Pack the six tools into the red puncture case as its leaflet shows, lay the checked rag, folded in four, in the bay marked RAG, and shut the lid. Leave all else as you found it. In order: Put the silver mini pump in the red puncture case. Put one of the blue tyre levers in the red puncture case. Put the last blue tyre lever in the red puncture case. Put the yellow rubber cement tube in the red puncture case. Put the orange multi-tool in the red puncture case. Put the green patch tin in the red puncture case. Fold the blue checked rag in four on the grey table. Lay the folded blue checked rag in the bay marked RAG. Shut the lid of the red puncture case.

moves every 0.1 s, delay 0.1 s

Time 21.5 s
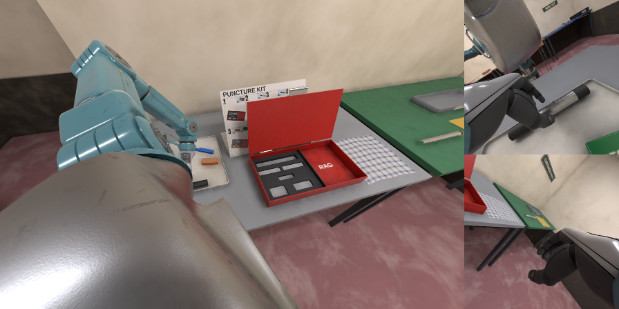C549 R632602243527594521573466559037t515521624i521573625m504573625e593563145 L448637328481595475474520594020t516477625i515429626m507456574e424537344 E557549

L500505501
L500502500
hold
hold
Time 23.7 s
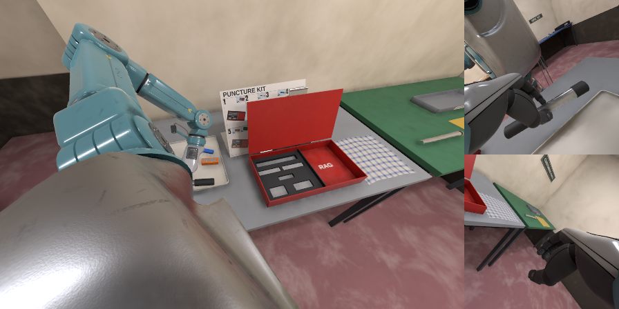C549 R632602243527594521573466559037t515521624i521573625m504573625e593563145 L458621321476595479496520598009t515470624i515436625m507456566e424531344 E557549

L531492478500519500500m500499497
L531492479500519500500
L531493479499518500500
L531493478499518500500e536552502
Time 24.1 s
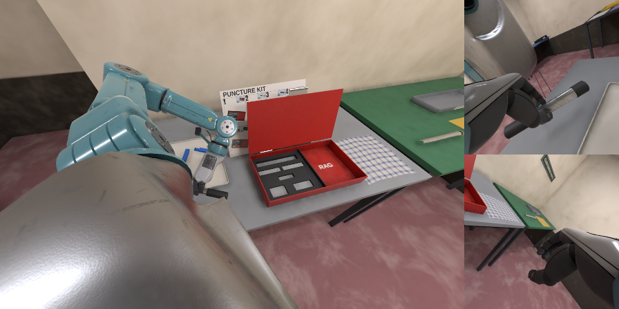C549 R632602243527594521573466559037t515521624i521573625m504573625e593563145 L471617312471595487524520595010t515470624i515436625m507455563e430550347 E557549

L531493478500519500500e545547501
L531494479500519500500e552537500
L531494479499519500500e556526500
L530494481499519500500e558516499
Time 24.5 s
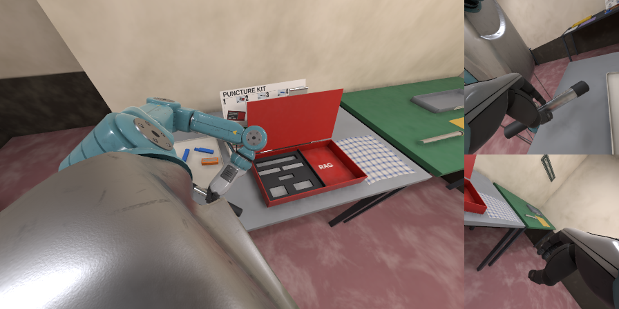C549 R632602243527594521573466559037t515521624i521573625m504573625e593563145 L484614303469595495549521585010t515470624i515436625m507455562e449570347 E557549

L528495483500519500500e557508497
L527496486500518500500e555500496
L527496488499518500500e553494495
L526496491499519500500e551490493
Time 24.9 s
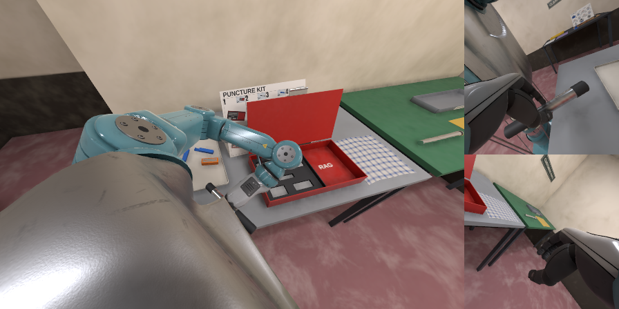C549 R632602243527594521573466559037t515521624i521573625m504573625e593563145 L497612296468595504571521568010t515470624i515436625m507455562e473574346 E557549

L525496494500519500500e547486491
L524496496500519500500e544482490
L523497499500519500500e540479489
L522497502500519500500e536478489
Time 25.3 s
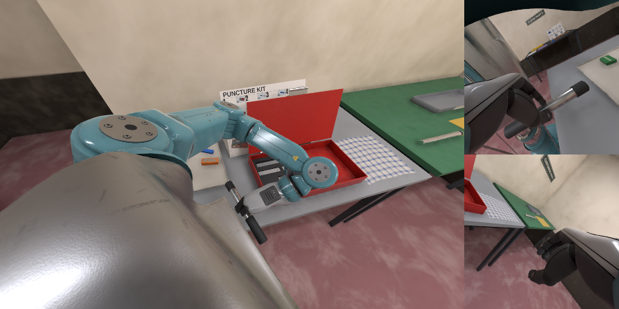C549 R632602243527594521573466559037t515521624i521573625m504573625e593563145 L509611294470595514588522541010t515470624i515436625m507455562e498566342 E557549

L522497504500518500500e533476489
L521498506500518500500e530475488
L520498509500519500500e525476488
L518499511500519500500e521476489
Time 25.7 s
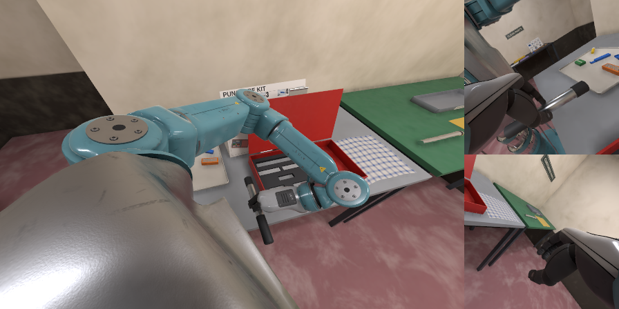C549 R632602243527594521573466559037t515521624i521573625m504573625e593563145 L517610296474594520596522519010t515470624i515436625m507455562e508558338 E557549

L517499514500519500500e518476490
L518499517500519500500e515477491
L517500519500519500500e512478492
L515500521500519500500e510476493
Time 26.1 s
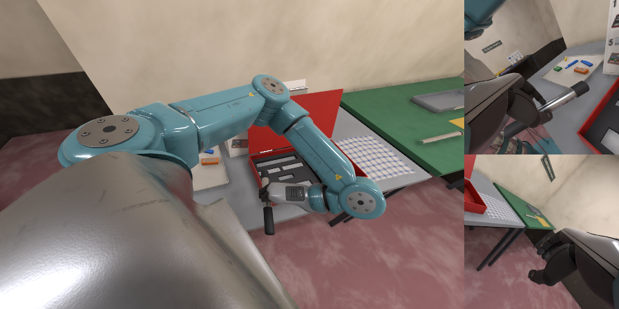C549 R632602243527594521573466559037t515521624i521573625m504573625e593563145 L525610302480594527597523491010t515470624i515436625m507455562e516549334 E557549

L514500524500519500500e508474493
L514501527500519500500e505472495
L513501529501519500500e504472494
L512502531501519500500e502473495
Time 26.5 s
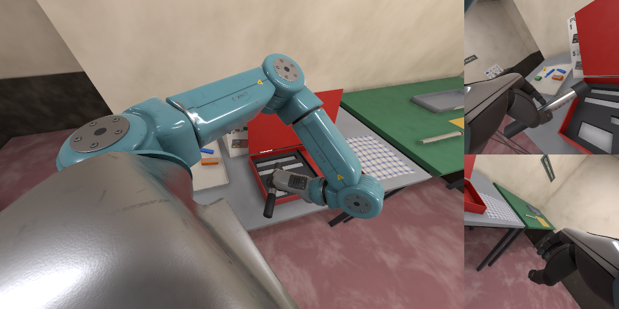C549 R632602243527594522573466559037t515521624i521573625m504573625e593563145 L532610313488594531591523465010t515470624i515436625m507455562e520538331 E557549

L512501533500519500500e497478500
L511502534500519500500
L510502535500519500500
L511503535501519500500e486496513
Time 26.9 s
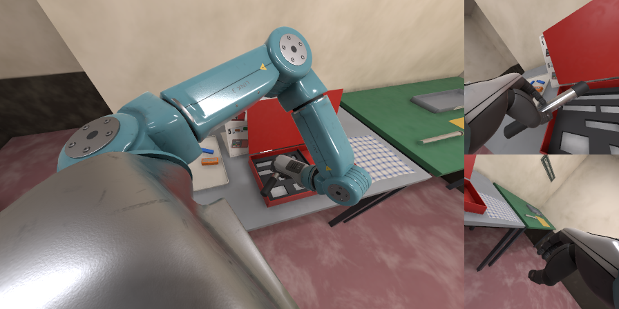C549 R632603243527594522573466559037t515521624i521573625m504573625e593563145 L537611327497594534577524441010t515470624i515436625m507455562e518529331 E557549

L511503535501519500500e485500514
L511504534501519500500e485498513
L511504535501519500500e484498513
L511504535500519500500e478501517
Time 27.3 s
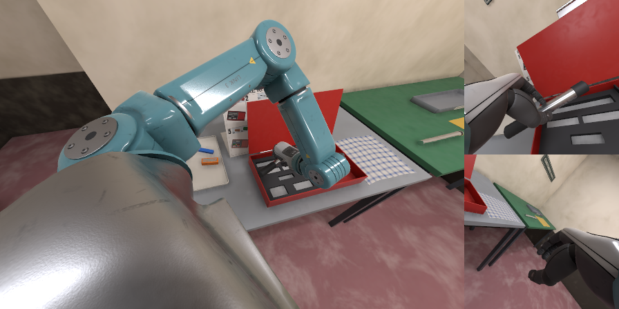C549 R632603243526594521573466559037t515521624i521573625m504573625e593563145 L542613342506594534557525422010t515470624i515436625m507455562e512527337 E557549

L510507535500519500500e474510520
L510512532501518500500e473518520
L508521527501515499500e476526517
L506528518500510499500e482531512
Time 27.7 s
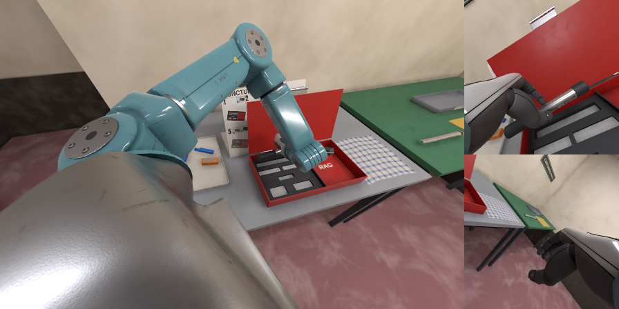C549 R632602243527594522573466559037t515521624i521573625m504573625e593563145 L547616357515594532533526409010t515470624i515436625m507455562e502531345 E557549

L503533508e491536505
L501530502e496532501
L499522500
L499513499
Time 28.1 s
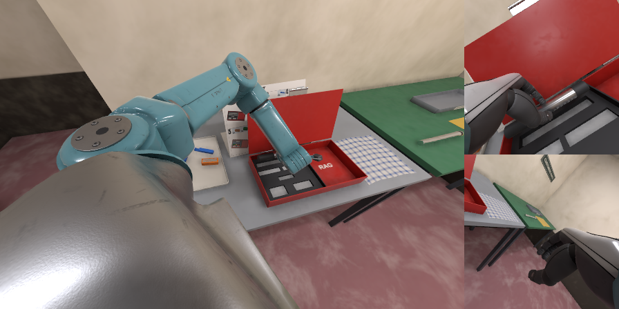C549 R632603243527594521573466559037t515521624i521573625m504573625e593563145 L549629362518594530525525407010t515470624i515436625m507455562e498545347 E557549

L500505499
hold
L500500500
hold
hold
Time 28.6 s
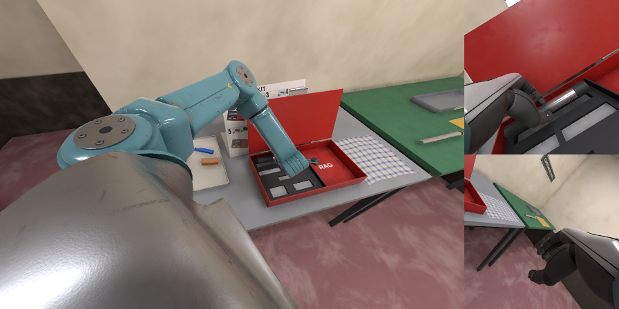C549 R632602243527594521573466559037t515521624i521573625m504573625e593563145 L549632362518594530525525407010t515470624i515436625m507455562e498547347 E557549

hold
L500503500
L500507500
L500508500t503481494
L500506501
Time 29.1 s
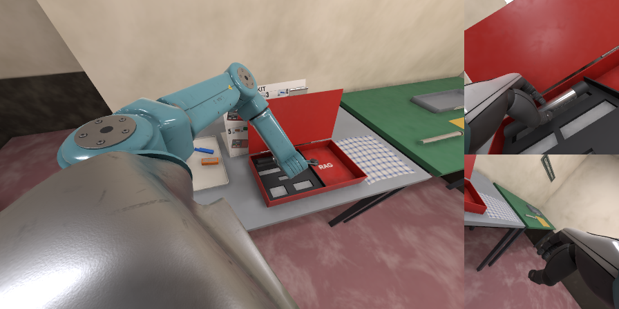C549 R632602243527594521573466559037t515521624i521573625m504573625e593563145 L549634362518594530525525407010t515470624i515436625m507455562e498548347 E557549

L499505500
L499503500
L500502500
hold
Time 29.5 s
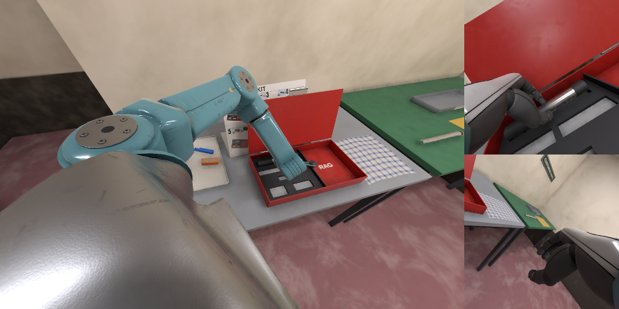C549 R632602243527594521573466559037t515521624i521573625m504573625e593563145 L549636362518594530526525407010t516470624i515436625m507455562e499550346 E557549

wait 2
Lt501490497i502510497
L500500499t499500500i500501500
Lt500501500i500499500
Lt500502500i500499500
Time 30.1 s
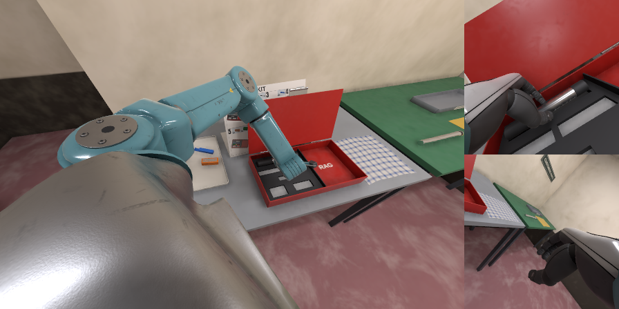C549 R632602243527594521573466559037t515521624i521573625m504573625e593563145 L549636362518594530526525407011t516471624i515435625m507455562e499550346 E557549

Lt500504500i500496500m500500502
Lt500505500i500495500m500501505
Lt500505500
Lt499505501
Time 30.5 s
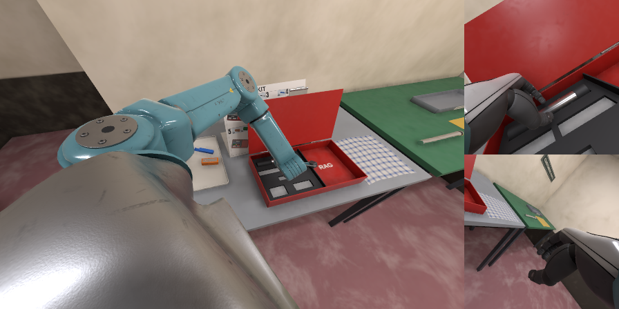C549 R632602243527594521573466559037t515521624i521573625m504573625e593563145 L549636361518594530526525407015t516473624i515432625m507455566e499550346 E557549

hold
Lt499504501m500500501
L500494499
L500482499
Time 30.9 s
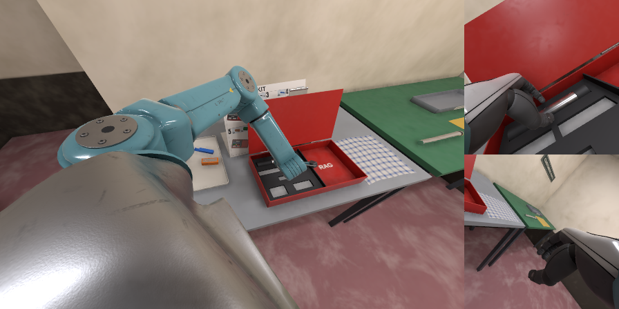C549 R632603243527594521573466559037t515521624i521573625m504573625e593563145 L549636361518594530526525407017t516475624i515431625m507456568e499550346 E557549

L500467498501498500500t500501500m500501502
L497456496500496500500t500499500m499501504
L491458489499490500500m499500505
L482471481499481501500m500500502
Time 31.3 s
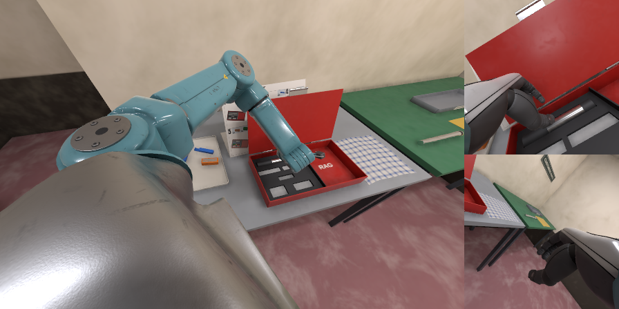C549 R632602243527594522573466559037t515521624i521573625m504573625e593563145 L548621360517593531530525408019t515477625i515430625m506457571e496542348 E557549

L477484474498474501500m500500502
L475491471498471501500m500500502e514500493
L474494471498471501500e517492491
L474495471498471501500e516487491
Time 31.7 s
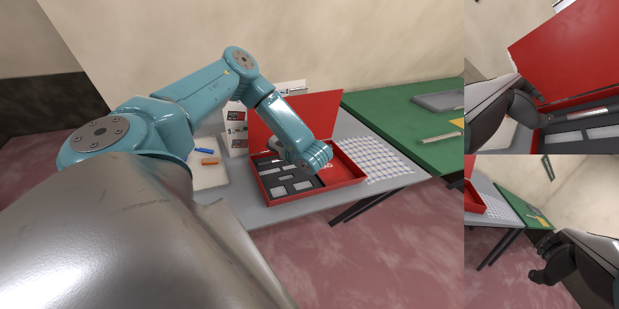C549 R632603243527594521573466559037t515521624i521573625m504573625e593563145 L538614349505594533561523424018t516477625i515430625m506457574e498540347 E557549

L474496471497471500500e510494494
L474496472497470500500e502502499
L473497472497470500500
L473498472498471500500
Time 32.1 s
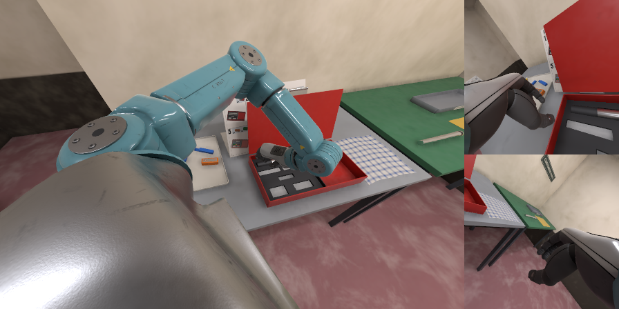C549 R632603243526594521573466559037t515521624i521573625m504573625e593563145 L526612337492596528587520455018t516477625i515430625m506457574e502537345 E557549

L473498473498471500500
L473499474498471499500
L473499476498470498500
L473499478498470498500
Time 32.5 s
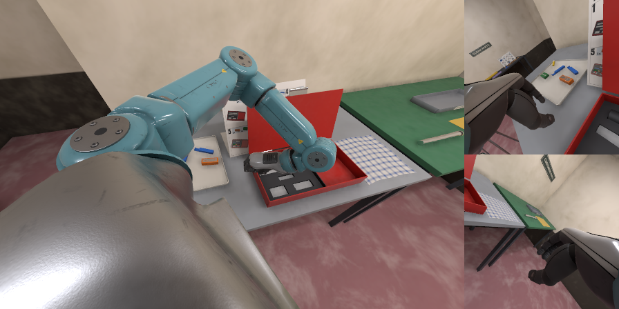C549 R632602243527594522573466559037t515521624i521573625m504573625e593563145 L514611325484596521598518494018t516477625i515430625m506457574e498540348 E557549

L474500481498471499500
L474500485498471499500
L474500488498471498500e462499511
L474500491499471498500
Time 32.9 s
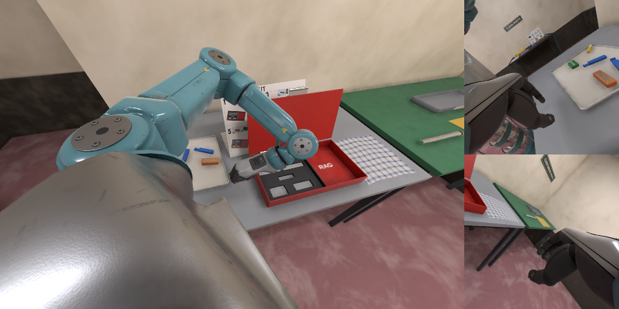C549 R632602243526594522573466559037t515521624i521573625m504573625e593563145 L503610317480597510592515535018t516477625i515430625m506457574e486541352 E557549

L475500494499472498500
L475501496499472497500
L475502499500472497500
L475502503500472498500
